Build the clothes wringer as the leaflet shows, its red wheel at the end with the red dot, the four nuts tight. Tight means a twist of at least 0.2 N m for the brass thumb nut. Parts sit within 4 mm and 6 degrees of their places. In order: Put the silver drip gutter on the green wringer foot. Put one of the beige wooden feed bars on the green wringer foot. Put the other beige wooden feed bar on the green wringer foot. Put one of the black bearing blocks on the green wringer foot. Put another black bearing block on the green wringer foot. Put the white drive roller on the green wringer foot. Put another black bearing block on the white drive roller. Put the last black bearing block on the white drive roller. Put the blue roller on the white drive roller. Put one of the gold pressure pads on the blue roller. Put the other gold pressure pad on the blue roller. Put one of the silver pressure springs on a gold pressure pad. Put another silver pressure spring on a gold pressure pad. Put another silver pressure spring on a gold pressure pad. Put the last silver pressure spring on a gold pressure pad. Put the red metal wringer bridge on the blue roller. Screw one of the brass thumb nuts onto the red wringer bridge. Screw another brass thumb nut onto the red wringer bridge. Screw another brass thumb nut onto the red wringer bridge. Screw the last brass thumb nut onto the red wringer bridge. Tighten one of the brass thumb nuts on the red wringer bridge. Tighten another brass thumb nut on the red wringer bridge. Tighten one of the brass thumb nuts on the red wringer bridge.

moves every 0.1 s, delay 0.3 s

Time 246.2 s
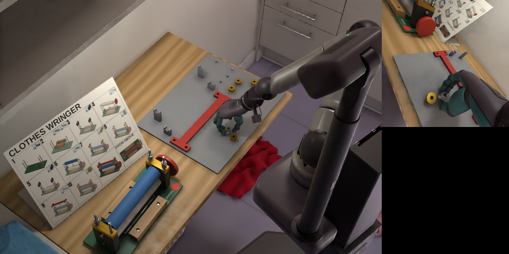C551 R530876550500600500401500510024t515528624i524567625m506567625r490540566l479539560e621763543

Rt500503501i500495500m500496501
Ri500495500m500496501
Rt500504500i500495500m500495500
Rt500506500i500494500m500494500
Rt500505499i500498499m500498499
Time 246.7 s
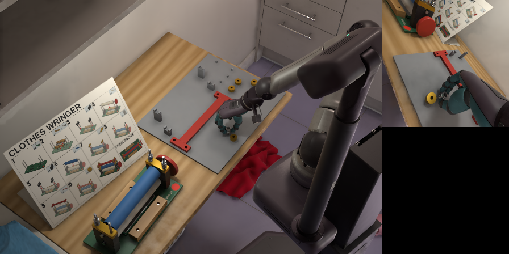C551 R530876550500600500401500510013t515532625i524560626m506561625r490540566l479539560e621763543

Rt501512496i499495498m499495497r500500498l500501498
Rt502520492i498492496m499492495r500500497l501500497
Rt502521492i497490496m499491495l501500497
Ri497489496m500490496r500500497l501500497
Rr500500497
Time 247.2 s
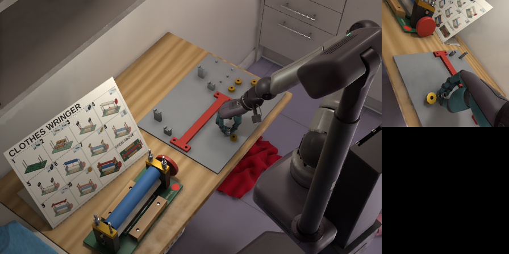C551 R530875550500600500401500510008t515534625i524557626m506558626r490540565l479539559e621763543

Rl500500498
R501499499r500500497l500500498
R501498499
R500491498r500501497l500501498
R499480496
